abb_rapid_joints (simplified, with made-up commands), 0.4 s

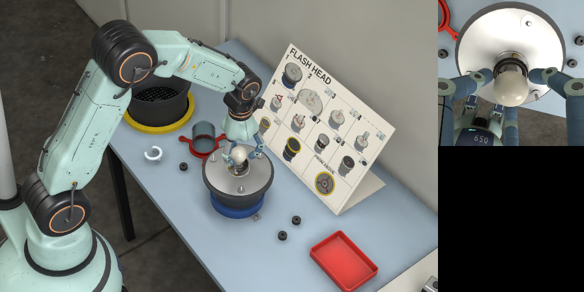R joints 1 19 106 0 47 100, 455 -13 189, 0 -1 -100, -19 -98 1, 50, tips 0 -33 147, 28 16 146, -28 17 147. Torso joints 271. Base. Camera -181 -851 1408, 37 55 -75, 83 -56 0
MoveAbsJ [1.4,19.3,106.1,-0.3,46.7,99.7], v10, fine, tool0;
g_MoveTo 49.9;
Set_thumb [0.0,-33.2,147.0];
Set_index [28.4,16.3,146.4];
Set_middle [-28.4,16.6,146.7];
Set_torso [270.9];
Set_base [0.0,0.0,0.0];

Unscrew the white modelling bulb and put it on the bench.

MoveAbsJ [1.4,19.3,106.1,-0.1,46.8,149.3], v10, fine, tool0;
g_MoveTo 40.8;
Set_thumb [0.0,-27.1,147.0];
Set_index [24.4,14.3,146.4];
Set_middle [-24.4,13.6,146.7];
Set_base [0.2,0.0,0.0];
